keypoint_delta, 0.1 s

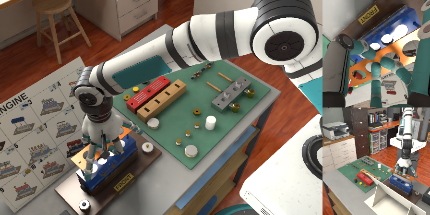R -144 775 478, 2 100 -1, -74 2 67, 14, tips 0 -14 132, 99 -32 140, 9 12 133, -9 12 133, -96 -31 142. Base. Camera 951, 1 78 63, 100 -1 0

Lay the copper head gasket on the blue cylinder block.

R500500500490500509510499491t500503498i500500500m498496497r503497498l500500500 B500500500
